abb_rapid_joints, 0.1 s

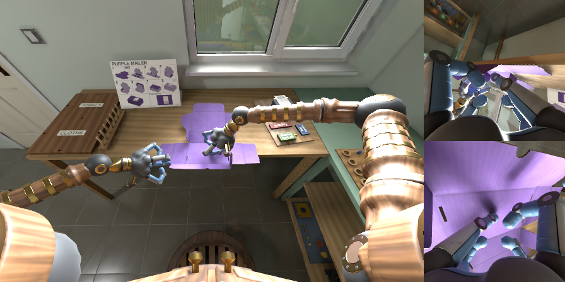R joints 38 85 -112 110 91 -47 20, 582 3 853, -6 45 -89, 70 66 28, 15, tips 0 0 179, 34 0 132, 0 34 132, -34 0 132. L joints 94 76 -122 132 80 -28 -53, 503 220 885, 40 -68 -62, 8 70 -71, 15, tips 0 0 179, 34 0 132, 0 -34 133, -35 0 132. Torso joints 324. Base. Head 0 52. Camera 111 2 1561, 61 0 -79, 0 -100 0
T_ROB_R: MoveAbsJ [38.5,85.2,-112.0,109.8,91.5,-46.9,20.4], vmax, fine, tool0;
T_ROB_R: g_MoveTo 14.7;
T_ROB_R: Set_thumb [0.0,0.1,178.5];
T_ROB_R: Set_index [34.1,0.4,132.4];
T_ROB_R: Set_middle [0.0,34.5,131.8];
T_ROB_R: Set_ring [-34.4,0.1,131.9];
T_ROB_L: MoveAbsJ [94.0,76.4,-122.1,132.4,80.0,-27.8,-53.4], vmax, fine, tool0;
T_ROB_L: g_MoveTo 14.7;
T_ROB_L: Set_thumb [0.0,-0.2,179.0];
T_ROB_L: Set_index [34.1,-0.2,132.3];
T_ROB_L: Set_middle [0.5,-34.5,132.5];
T_ROB_L: Set_ring [-34.7,0.2,132.2];
Set_torso [324.1];
Set_base [0.0,0.0,0.0];
Set_head [-0.1,51.9];

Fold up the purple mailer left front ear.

T_ROB_R: MoveAbsJ [38.7,85.1,-112.0,109.8,91.5,-47.0,20.2], vmax, fine, tool0;
T_ROB_R: g_MoveTo 14.9;
T_ROB_R: Set_index [34.1,0.4,132.3];
T_ROB_R: Set_middle [0.1,34.7,132.5];
T_ROB_R: Set_ring [-34.4,0.1,131.8];
T_ROB_L: Set_thumb [0.0,-0.2,179.3];
T_ROB_L: Set_index [33.9,0.0,132.9];
T_ROB_L: Set_middle [0.2,-34.4,131.8];
T_ROB_L: Set_ring [-34.0,-0.1,131.6];
Set_base [0.1,0.0,0.0];
Set_head [-0.2,52.0];
